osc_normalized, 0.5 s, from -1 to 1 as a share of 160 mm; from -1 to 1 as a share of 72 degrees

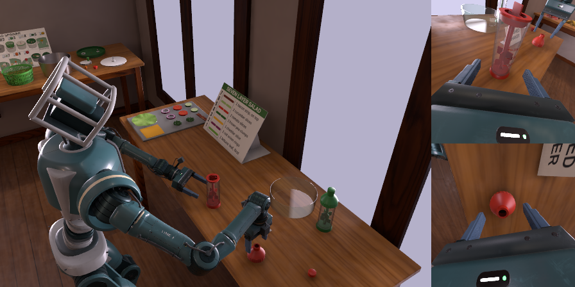R 512 -348 869, 0 0 -100, 98 19 0, 82. L 497 35 871, 53 -79 -31, -83 -55 -1, 92. Base. Camera -122 -1078 1961, 44 70 -55, 84 -54 -2

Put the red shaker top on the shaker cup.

[-0.008, -0.018, -0.249, -0.003, -0.006, 0.000, -0.49, 0.168, -0.263, -0.079, 0.008, 0.003, -0.001, -0.42, 0.000, 0.000, 0.000]
